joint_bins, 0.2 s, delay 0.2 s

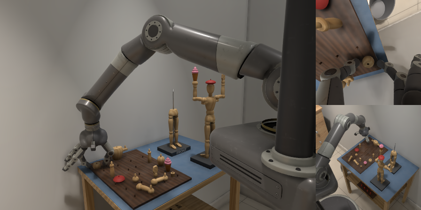R joints -33 62 10 71 -39 48 -37, 647 408 34, 21 -3 -98, 17 99 1, 48, tips 0 -37 176, 30 123 159, 0 35 178, -30 125 157. Torso joints 791. Camera -278 472 454, 91 -36 -19, -37 -93 -3

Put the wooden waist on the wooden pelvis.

128 128 128 128 128 128 128 57 128 130 128 128 128 128 128 125 128 128 128 128 128
